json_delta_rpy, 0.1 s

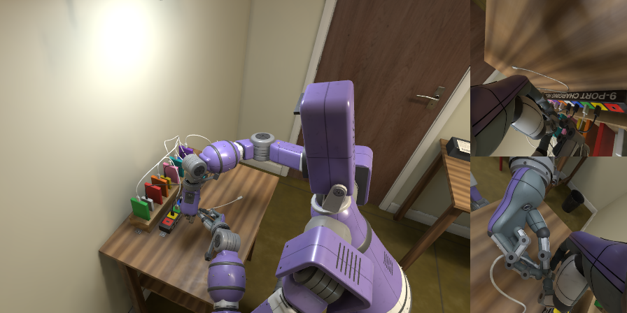R 524 -28 121, 11 -32 -94, -20 92 -34, 7, tips 18 31 106, 18 61 108, 7 44 74, -10 40 66. L 502 -29 132, 95 -30 -2, 24 72 65, 0, tips 14 -41 123, 24 -55 126, 6 -52 124, -10 -43 56. Base. Camera 179 590 1049, 24 -71 -66, -92 -38 8

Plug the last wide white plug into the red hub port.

{"right": {"grip": 0.05, "thumb": {"thumb_x": 0.0, "thumb_y": 2.0, "thumb_z": 0.1}}}
